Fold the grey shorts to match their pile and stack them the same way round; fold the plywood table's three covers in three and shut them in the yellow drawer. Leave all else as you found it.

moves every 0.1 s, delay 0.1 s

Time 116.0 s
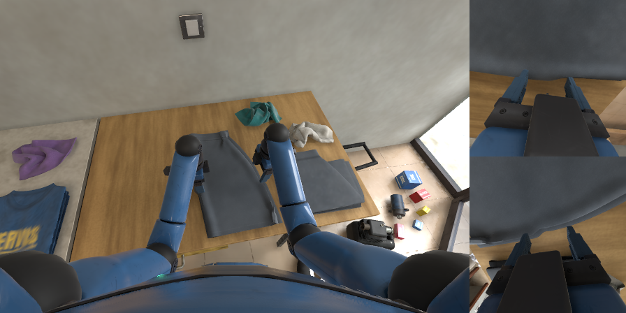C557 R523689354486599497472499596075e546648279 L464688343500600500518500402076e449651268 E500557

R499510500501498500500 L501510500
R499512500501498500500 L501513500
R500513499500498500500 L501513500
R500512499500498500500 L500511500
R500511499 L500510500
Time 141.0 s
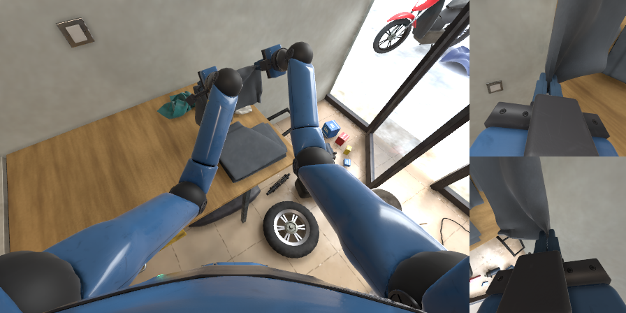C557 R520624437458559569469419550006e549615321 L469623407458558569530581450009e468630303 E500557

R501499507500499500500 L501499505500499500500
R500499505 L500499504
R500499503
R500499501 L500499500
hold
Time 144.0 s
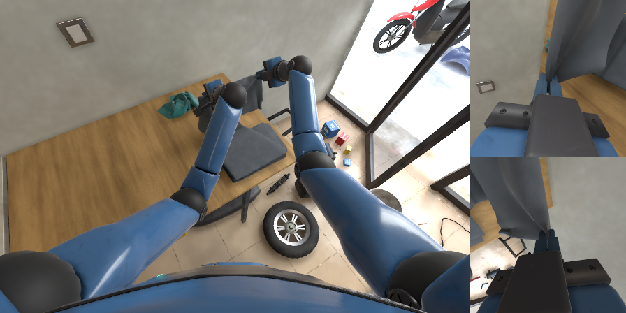C557 R523635435457559569469419550006e550620318 L472635404457558569531581451009e468634298 E500557

R505509491 L506509491
R506509491501500500500 L506509490
R506510490 L506510490
R506509490 L506510489
R507510489 L506509489
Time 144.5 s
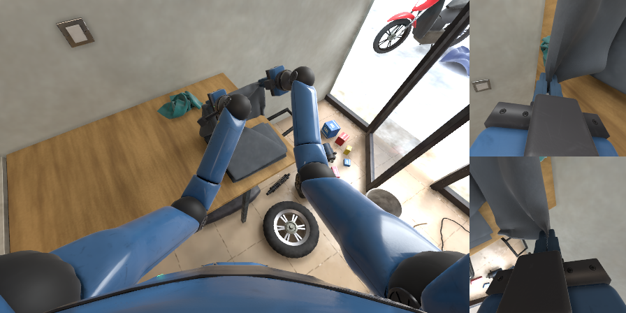C557 R526640431457559569469419550006e551625313 L475640400457558569531581451009e468637294 E500557

R507509489 L507509489
R507510489501500501500 L507510489501500500500
R507510489 L507510489
R506510489 L506510489
R506510490 L506510490
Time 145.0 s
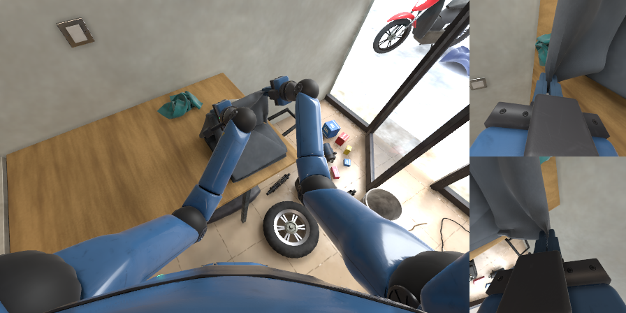C557 R529646425457558569470418549006e553631307 L479646394457558569531582451009e468640289 E500557

R506510490 L506511490501500501500
R506510490501500500500 L506510490
R506510490 L505510490
R506511490 L506510490
R506511490 L506510490
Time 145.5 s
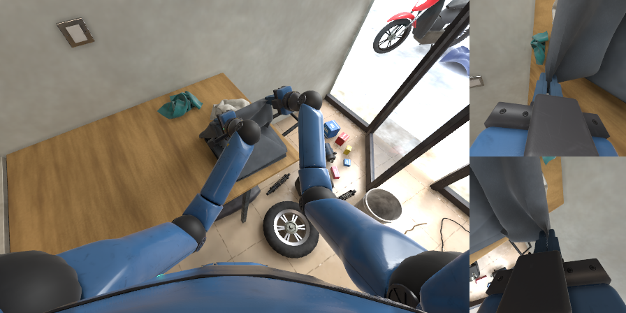C557 R533653419457557570470418548006e555637300 L483653388456557570530582452009e467643283 E500557

R506510491501500501500 L506511490
R506511490 L506511490501500501500
R506511490 L506511490
R506511490501500500500 L506511490
R506510490 L506511490501500500500
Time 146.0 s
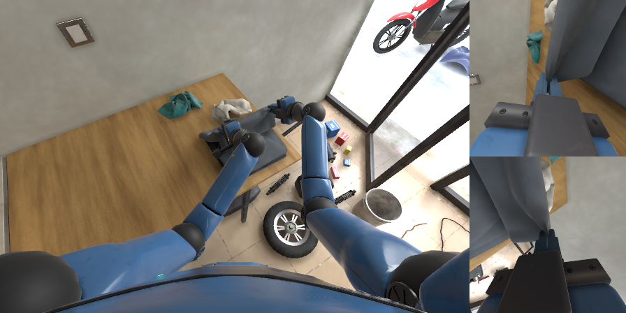C557 R537659414456556570470417547006e556641294 L486659382456556570529583453009e467645278 E500557

R507511490501500501500 L506511490
R506511490 L506511490
R506511490 L506511490501500501500
R506510491501500500500 L506511490
R506510491 L505510491
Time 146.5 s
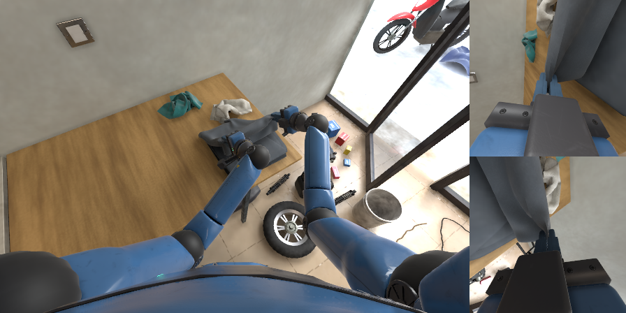C557 R540665409456555571471416546006e557643289 L489665378455554571529584454009e466647275 E500557

R506510491501500501500 L505510491501500500500
R505510491 L506510490
R505510491501500500500 L506510491501500501500
R506510491 L506510491
R506511490501500501500 L505510491
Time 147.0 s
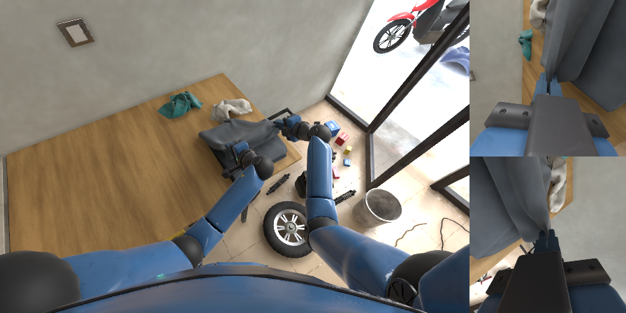C557 R543671404455553572471415545006e558646283 L493671373455553572528585455009e466648271 E500557

R506510490 L505511490501500500500
R506511490502500501500 L506512489502500501500
R506511490502500501500 L507511490
R506511490501500501500 L507511490501500501500
R506511490501500501500 L506511490502500501500
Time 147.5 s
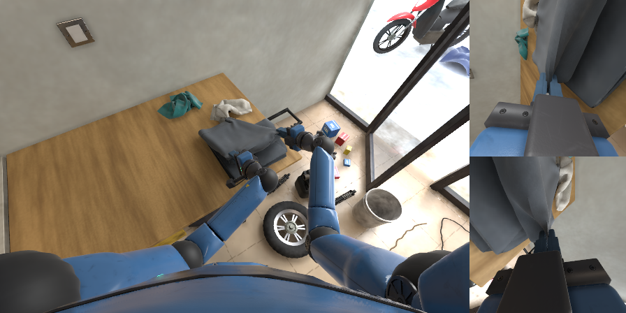C557 R547678398454550573473414543006e558649276 L496678367454550573527586457009e466649268 E500557

R506511490502500501500 L505510490
R506510491 L505510491501500501500
R505508492501500501500 L505509492501500501500
R504507493501500501500 L504507493
R503506494501500500500 L503506494501500500500
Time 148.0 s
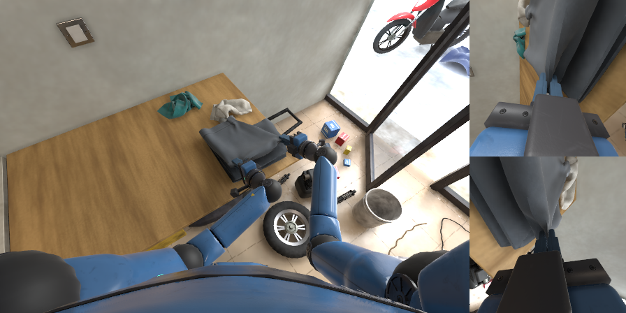C557 R549683393453548574475412541006e558650273 L499683362453548574525588459009e466649266 E500557

R502504496501500500500 L502504496
R502502498 L502502497
R501501499 L501501498500500501500
hold
hold
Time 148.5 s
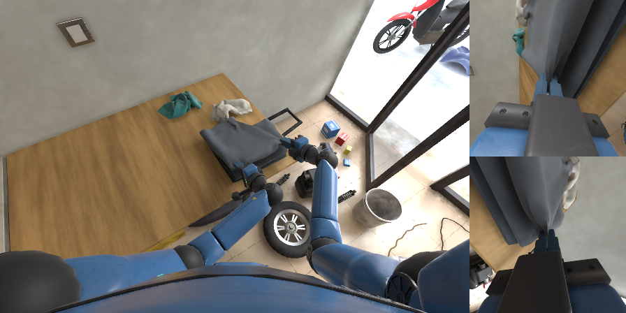C557 R551685392453547575475412540006e558650271 L500685361453547575525588460009e467649266 E500557

hold
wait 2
R499500501
hold
R500500500
hold
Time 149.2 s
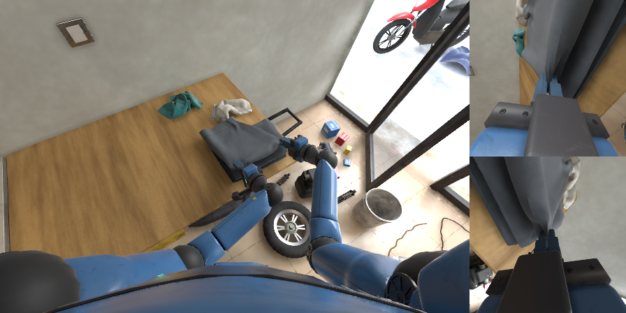C557 R550685392453547575475412540006e558650271 L500685361453547575525588460009e467649266 E500557

hold
R500501499 L501500499
R501502498501500501500 L501502497501500500500
R502503496502500501500 L502503496502500501500
R503504494502500501500 L503504494502500501500
R504505493502500501500 L503505493502500501500
R504506493502500501500 L503505493502500502500
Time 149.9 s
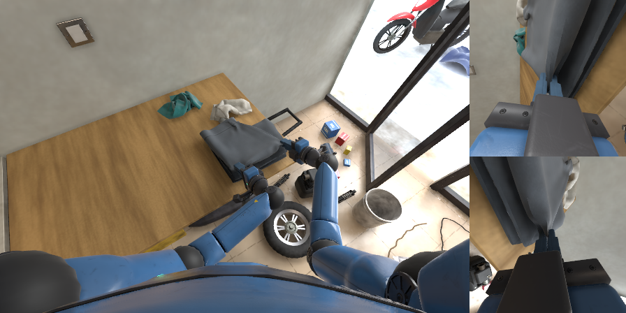C557 R551686390452545575476411538006e558651269 L501686359453545576524589462009e467649265 E500557

R503506493502500501500 L503505493502500502500
R503505494502500501500 L503505494
R502504496502500501500 L502504496501500501500
R501503497 L501502497
hold
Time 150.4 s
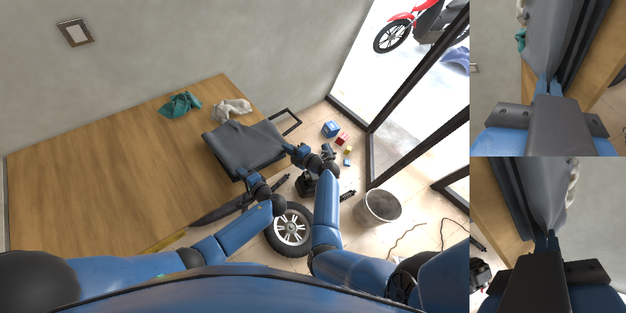C557 R553689387451541577478409534006e558651267 L502689356451541577522591465009e468649264 E500557

hold
L500500500
hold
R500500500500500500512 L500500500500500500514
R500499500 L500500500500500500509
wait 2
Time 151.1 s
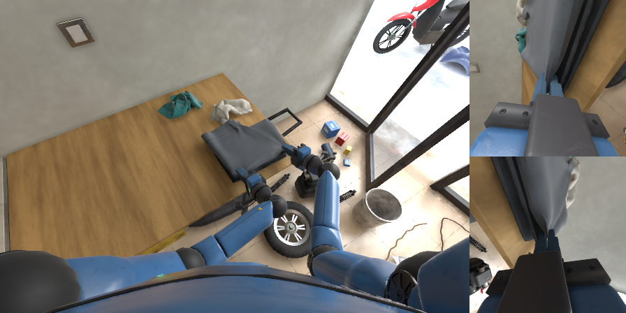C557 R553689387451541577478409534006e558652266 L503688356451540577521591466018e468649264 E500557

hold
hold
R501501500500500500505 L500501500500500500505
R500500501
R500500500499501500505 L500499500499500500510
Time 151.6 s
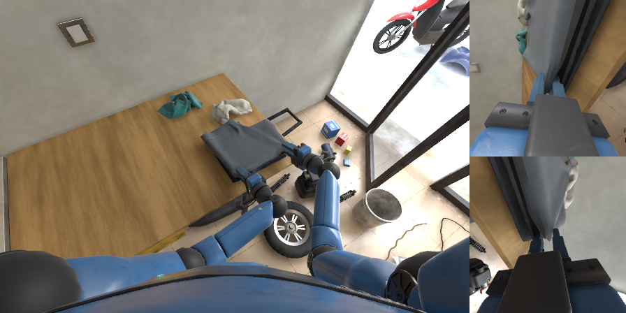C557 R553689387451540577478408534022e558651267 L503688356451540578521592466018e468649264 E500557

R500499501 L500500500
R500500501500500500505 L500501500499500499505
R500499501 L500500500
R500499501
R501499500499500499500 L501501498
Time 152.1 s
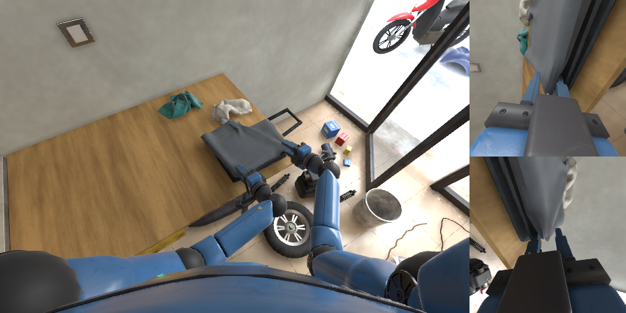C557 R553688387451540578479408534031e558652267 L502687356451540578522592466031e468649264 E500557

R502499498498500498500 L501501496497500499500
R503499495497500498500 L502500493496500498500
R504498492496500497500 L503500490495500497500
R507498489496500496500 L504500487493500496500
R508498487495500496500 L505499486492500495500
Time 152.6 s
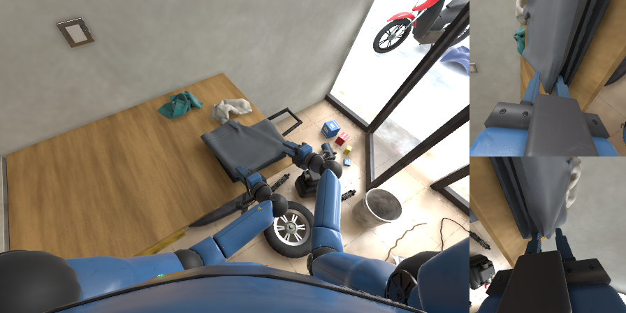C557 R554687385453546575476411539032e558652265 L503687354452545576524589462032e467650263 E500557

R507499486493500496500 L505498486491500495500
R507499486493500495500 L505498486491500495500
R506498488493500496500 L504498487492500495500
R504497490492500497500 L503497488493499494500
R502495491491502498500 L501495489494498493500
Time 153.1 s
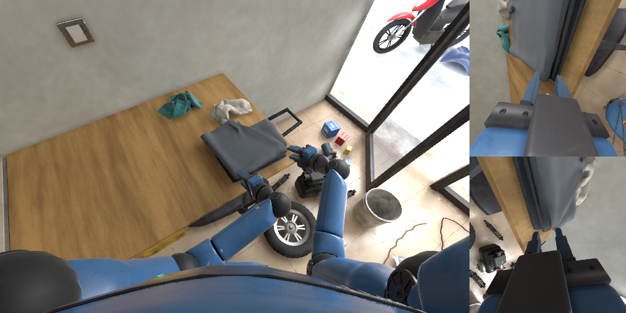C557 R558686377457559568468419550032e557652262 L506686345458562566533578447032e464650261 E500557

R500492493490503499500 L498492490494496492500
R498488493488505500500 L495488490494494490500
R496485494487507501500 L493486490495492488500
R496484494488508501500 L492485491495491488500
R496484495489508501500 L493485492496492490500
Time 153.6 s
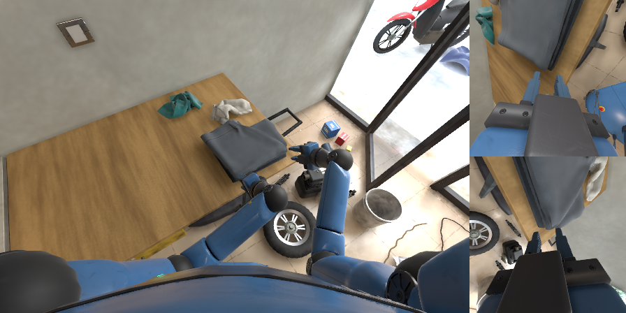C557 R558681373463572559472431567032e557652263 L504681340465575556550566444032e462651260 E500557

R496487496492506502500 L494488493497493492500
R498492498495504501500 L496492495498495495500
R499496499497502500500 L498496498
hold
L500500500500500500500
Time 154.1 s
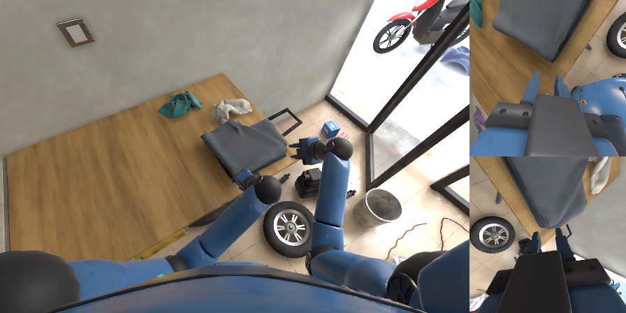C557 R556675372468579552481441578032e557652267 L501675337469582549564556447032e460651260 E500557

L500500500
E499500
E486495
E462486
E432475
E402464
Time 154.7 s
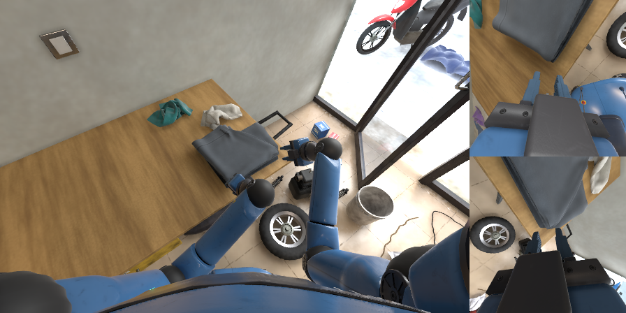C555 R543676376463579549474441576032e554652271 L492676336465582546569556453032e458652256 E495555

E376455
E357448
E347444
E345443
E352446
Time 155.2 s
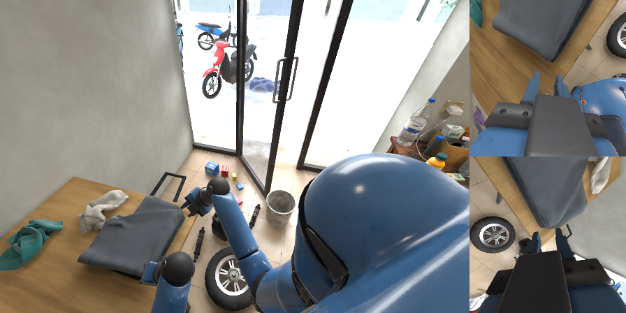C540 R438680367440579512430441540032e515657296 L426680303443582511582556510032e454657220 E453540

E368452
E392460
E422471
E454483
hold
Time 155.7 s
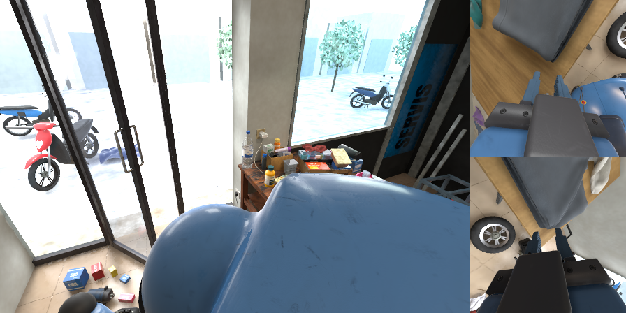C526 R368685301445579473420441489032e473661291 L397685242448582474559556558032e470661194 E416526

hold
hold
hold
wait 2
R501500500 L500500498
R503500500500501499500 L500500495500501499500
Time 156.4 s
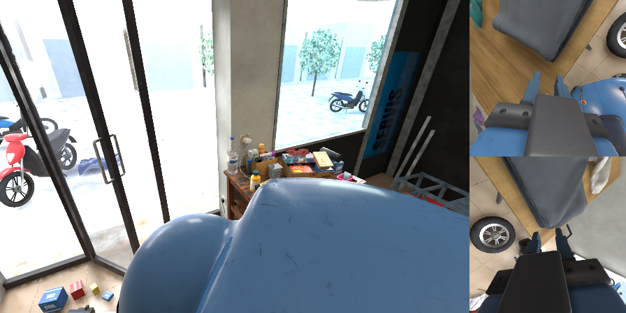C525 R366686297446579472421441487032e471662290 L397685239449582473558556560032e471662193 E414526

R506500501501501498500 L500500492500503498500
R508501501501501498500 L500501489501504498500
R510501501501502498500 L501501485501504498500
R512501501502502497500 L501501481500505497500
R514502502503502496500 L500501479500507496500
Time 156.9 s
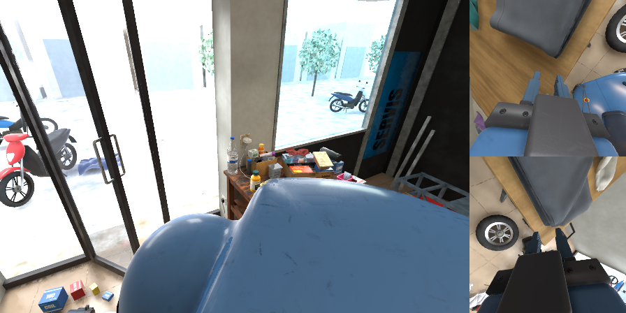C525 R371686298448582475418444488032e474662289 L397686232451584477565552556032e474663187 E414526

R516502502503502495500 L500502477500507496500
R517502502503503495500 L501502475500507496500
R518502502503503495500 L501502473501508495500
R519502503503503495500 L500502471501509495500
R520502503503503495500 L500502471500509495500
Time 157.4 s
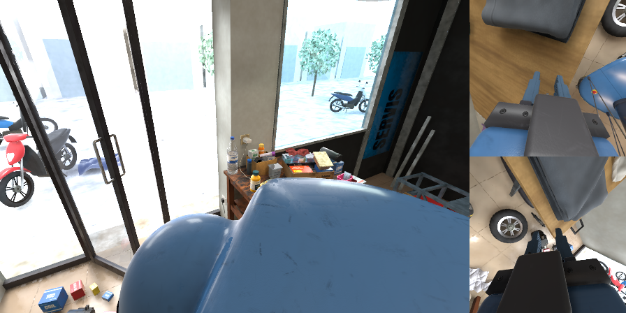C525 R380687299454587482413452489032e478663287 L397687219456588485576546546032e479664180 E414526

R520503503504503494500 L501502470500509495500
R519502503504504494500 L501502470500509495500
R520502502503504494500 L500502471500509495500
R520503503503503494500 L500503471500508495500
R519503503503503495500 L501502471501508495500
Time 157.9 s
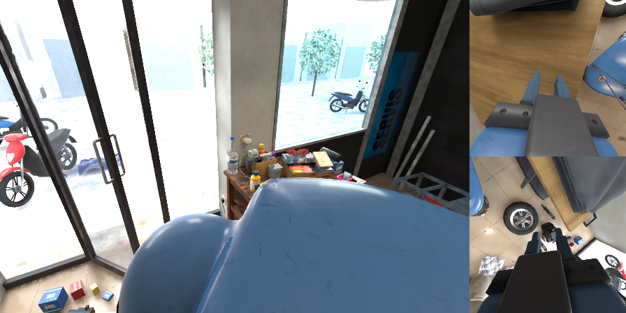C525 R391688300463592491408462493032e484664286 L397689203463593493587537532032e485664175 E414526

R518502503503503495500 L501502472501508495500
R517502503503503495500 L501502474500508495500
R516502502503503495500 L500502476500507496500
R515501502503502496500 L500501479500506497500
R513501502503502497500 L500501481499506497500
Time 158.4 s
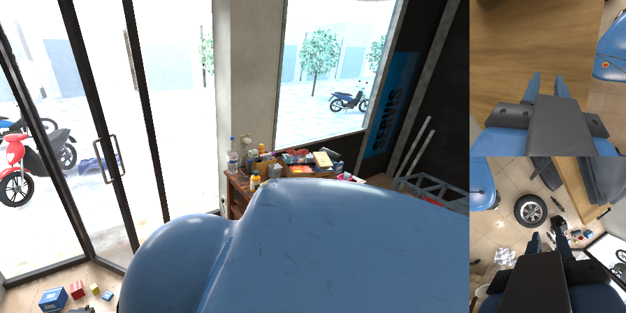C525 R401690302471596498404471496032e488664284 L398690188471596500594529519032e488664175 E414526

R511501501502502497500 L500501484499505497500
R508501501501501497500 L501501487500504497500
R505501501 L501501491
R504501501501501499500 L500500495500501499500
L500500498
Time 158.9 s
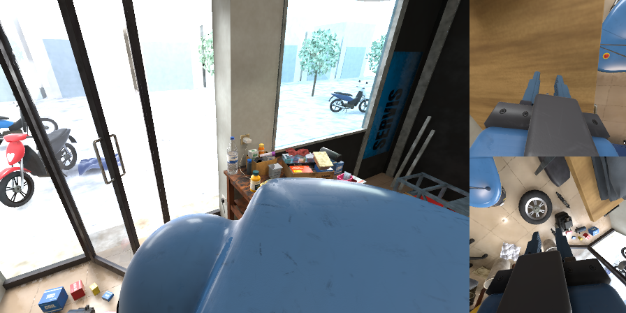C525 R406690303476597501403476497032e491664283 L398690181475597502596524511032e486664176 E414526

hold
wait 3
L499500500
hold
hold
hold
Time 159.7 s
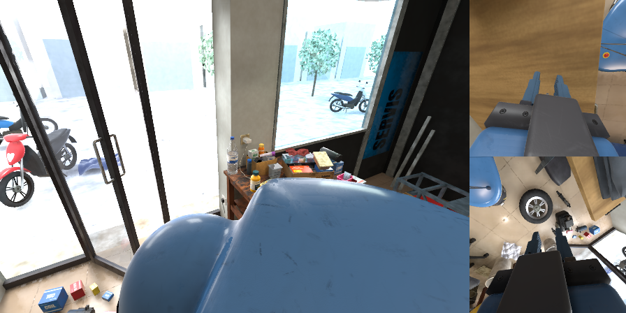C525 R406690303476597502403476498032e492664283 L398691180476597502596524511032e486664176 E414526

E505501
E521502
E544504
E571505
E597508
E621510
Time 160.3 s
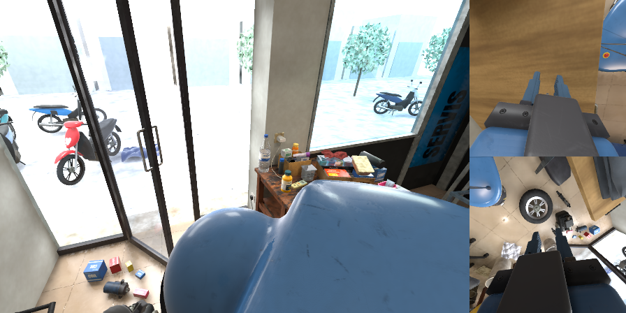C526 R423690321477597507405476518032e503663284 L390690203477597507597524491032e475663180 E426527

E641511
E655512
E665513
E669514
E668514
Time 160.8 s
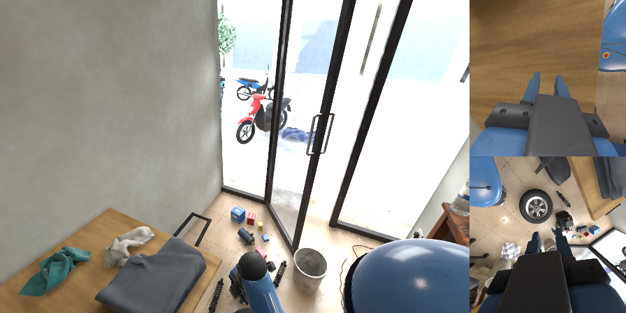C530 R525689345491597523456476587032e544662259 L411689300491597523552524418032e445662218 E478531

E660513
E647512
E629510
E607509
E581507
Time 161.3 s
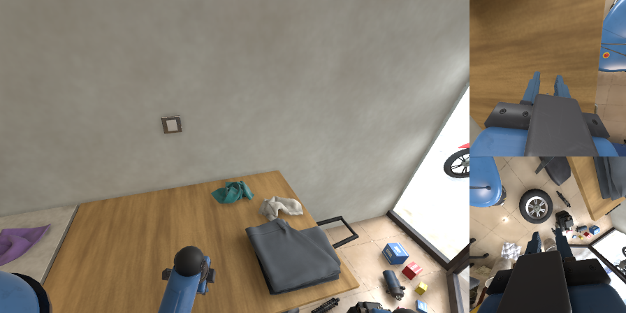C534 R599687292510597522531476592032e552661218 L487687342510597522478524405032e453661260 E524535

E553504
hold
hold
hold
hold
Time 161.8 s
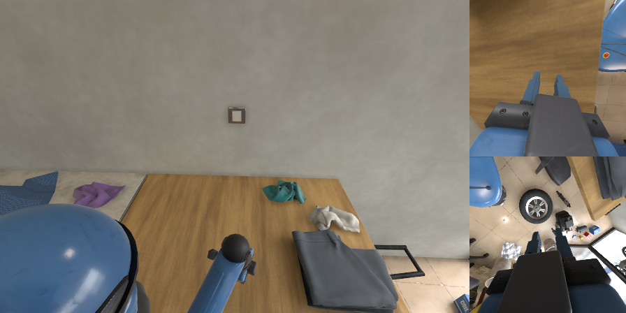C535 R609687273514597520547476585032e549660209 L507687342514597520461524411032e459660268 E534535

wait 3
B500500501
B499500504
B497500510
B496500515
B496500520
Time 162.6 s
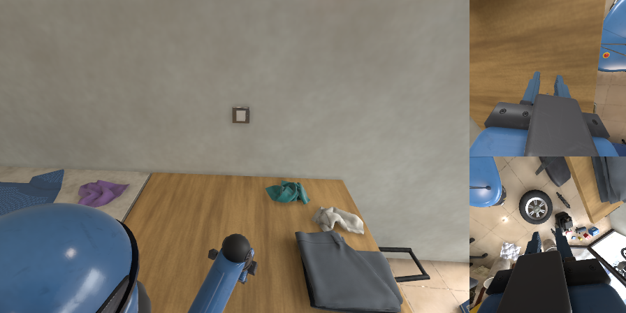C535 R609687273514597520547476585032e548660208 L507687342514597520461524411032e459660268 E534535

B495500525
B493501530
B492501534
B491500539
B490500544
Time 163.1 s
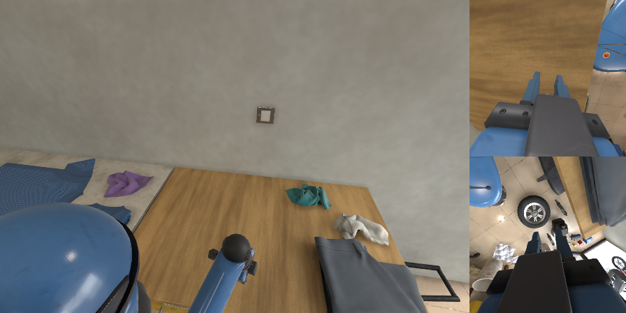C535 R609687273514597520547476585032e549660208 L508687342514597520461524411032e459660268 E534535

B489501548
B488501552
B488500556
B487500560
L500500500 B486500564
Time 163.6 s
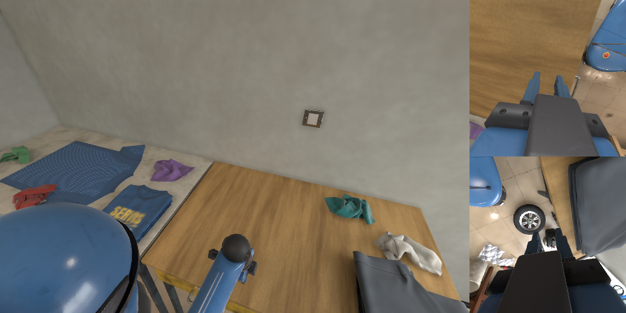C535 R609687273514597520547476585032e549660209 L508687342514597520461524411032e459660268 E534535

B485500566
B484501569
B484501572
B483500575
B483500577
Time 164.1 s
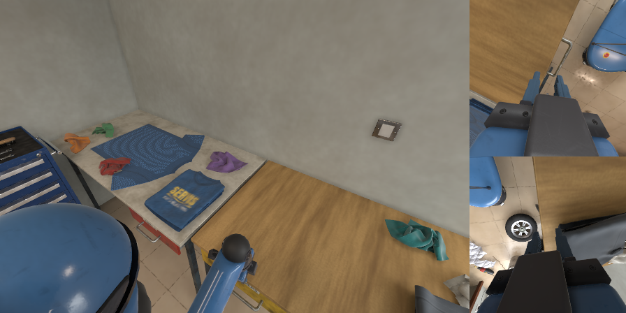C535 R609687273514597520547476585032e549660208 L508687342514597520461524411032e459660268 E534535

B482500579
B482500581
B482500582
B482500583
B481500583
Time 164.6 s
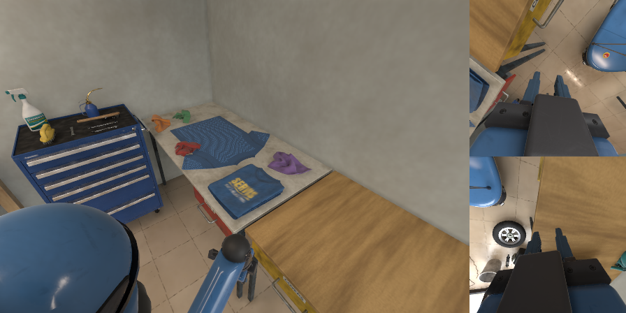C535 R609687273514597520547476585032e549660208 L508687342514597520461524411032e462660270 E534535

B481501583
B481501584
B481500584
B481500583
B482500581
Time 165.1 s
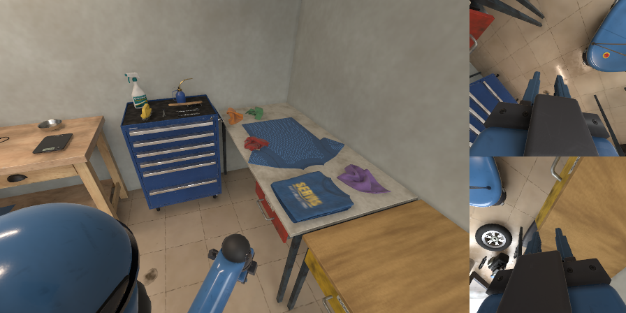C535 R609687273514597520547476585032e549660208 L508687342514597520461524411032e462660270 E534535

B482500581
B482500580
B483500577
B483500575
B484500573
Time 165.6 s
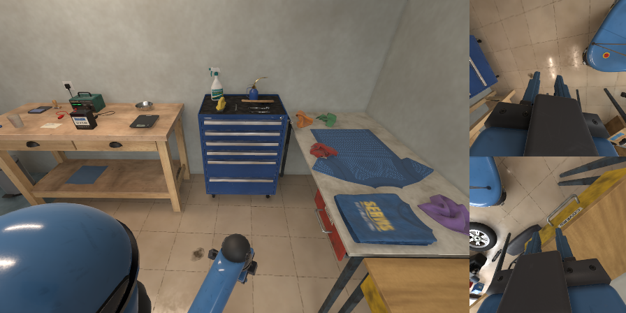C535 R609687273514597520547476585032e549660208 L508687342514597520461524411032e461660270 E534535

B484501571
B485501567
B485500564
B486500561
B487501557
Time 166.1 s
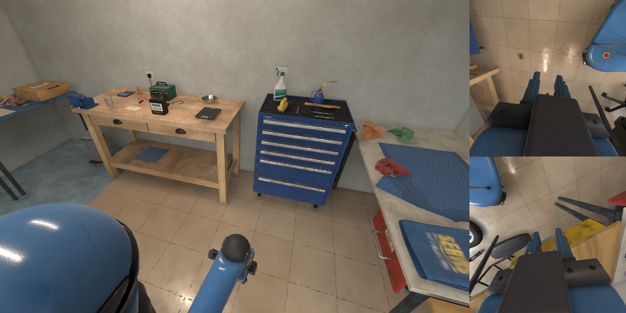C535 R609687273514597520547476585032e549660208 L508687342514597520461524411032e461660269 E534535

B489500553
B489500549
B490501545
B491501540
B492500536
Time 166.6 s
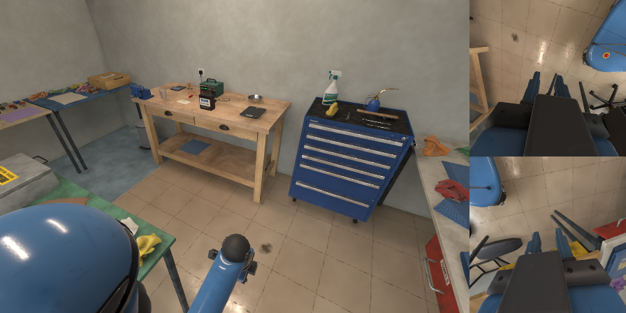C535 R609687273514597520547476585032e549660209 L508687342514597520461524411032e459660268 E534535

B493500531
B494500526
B495500521
B497500517
B498501512
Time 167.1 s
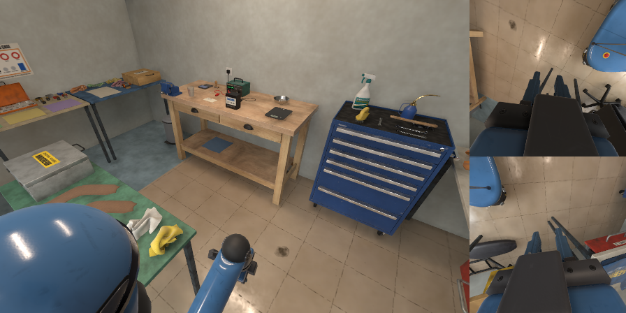C535 R609687273514597520547476585032e549660209 L508687342514597520461524411032e460660269 E534535

B499501506
hold
hold
hold
E506499
